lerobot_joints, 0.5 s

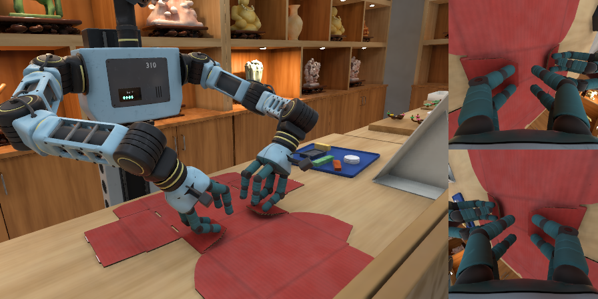R joints 69 26 -72 59 -74 69 -68, 591 -57 42, -1 64 -77, 0 -77 -64, 25, tips 19 -20 131, 19 21 131, -19 20 131, -19 -20 131. L joints 64 23 -62 59 -84 73 -65, 591 52 42, 0 -64 -77, 0 -77 64, 24, tips 19 20 131, 19 -21 131, -19 -20 132, -19 20 131. Torso joints 614. Base. Camera 1047 -365 342, -77 57 -28, 60 80 -4
{"right_j1.pos": 69.2, "right_j2.pos": 25.6, "right_j3.pos": -72.4, "right_j4.pos": 58.6, "right_j5.pos": -73.7, "right_j6.pos": 68.7, "right_j7.pos": -67.7, "right_grip.pos": 22, "right_thumb_x.pos": 18.6, "right_thumb_y.pos": -20.2, "right_thumb_z.pos": 130.8, "right_index_x.pos": 18.6, "right_index_y.pos": 21.0, "right_index_z.pos": 131.5, "right_middle_x.pos": -18.6, "right_middle_y.pos": 20.4, "right_middle_z.pos": 131.5, "right_ring_x.pos": -18.6, "right_ring_y.pos": -20.0, "right_ring_z.pos": 131.1, "left_j1.pos": 63.9, "left_j2.pos": 23.2, "left_j3.pos": -61.8, "left_j4.pos": 59.2, "left_j5.pos": -83.7, "left_j6.pos": 72.5, "left_j7.pos": -65.4, "left_grip.pos": 22, "left_thumb_x.pos": 18.6, "left_thumb_y.pos": 19.9, "left_thumb_z.pos": 131.1, "left_index_x.pos": 18.6, "left_index_y.pos": -20.6, "left_index_z.pos": 131.5, "left_middle_x.pos": -18.6, "left_middle_y.pos": -20.1, "left_middle_z.pos": 131.6, "left_ring_x.pos": -18.6, "left_ring_y.pos": 20.3, "left_ring_z.pos": 131.3, "t1.pos": 614.2, "forward.pos": 0.0, "left.pos": 0.0, "turn_left.pos": 0.0}

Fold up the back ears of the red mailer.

{"right_j1.pos": 69.5, "right_j2.pos": 37.2, "right_j3.pos": -66.8, "right_j4.pos": 65.4, "right_j5.pos": -67.2, "right_j6.pos": 74.9, "right_j7.pos": -70.7, "right_grip.pos": 23, "right_thumb_x.pos": 18.6, "right_thumb_y.pos": -20.8, "right_thumb_z.pos": 131.1, "right_index_x.pos": 18.6, "right_index_y.pos": 21.2, "right_index_z.pos": 131.6, "right_middle_x.pos": -18.6, "right_middle_y.pos": 20.7, "right_middle_z.pos": 131.9, "right_ring_x.pos": -18.6, "right_ring_y.pos": -20.2, "right_ring_z.pos": 131.2, "left_j1.pos": 63.3, "left_j2.pos": 34.7, "left_j3.pos": -55.6, "left_j4.pos": 66.8, "left_j5.pos": -76.3, "left_j6.pos": 78.3, "left_j7.pos": -67.8, "left_grip.pos": 23, "left_thumb_x.pos": 18.6, "left_thumb_y.pos": 20.0, "left_thumb_z.pos": 131.2, "left_index_x.pos": 18.6, "left_index_y.pos": -21.2, "left_index_z.pos": 131.4, "left_middle_x.pos": -18.6, "left_middle_y.pos": -20.1, "left_middle_z.pos": 131.8, "left_ring_x.pos": -18.6, "left_ring_y.pos": 20.4, "left_ring_z.pos": 131.3, "t1.pos": 614.2, "forward.pos": 0.0, "left.pos": -0.1, "turn_left.pos": 0.0}
